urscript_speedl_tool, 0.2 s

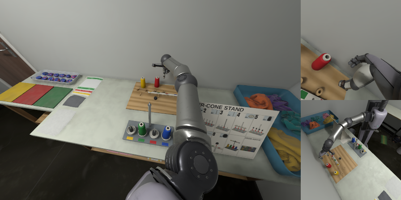R 119 489 707, 0 100 0, 33 0 94, 50, tips 12 8 104, 20 71 106, 6 71 105, -8 34 55. Base. Head -45 49. Camera 657, 0 75 66, 100 1 0

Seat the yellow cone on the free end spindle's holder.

speedl(in_tool([0.001, -0.003, -0.003, 0.00, 0.00, 0.00]), a=5)
rq_move(94)
set_thumb([0.000, 0.000, 0.000])
set_index([0.000, 0.000, 0.000])
set_middle([0.000, 0.000, 0.000])
set_ring([0.000, 0.000, 0.000])
set_base([0.138, 0.096, 0.00])
set_head([0.00, 0.00])
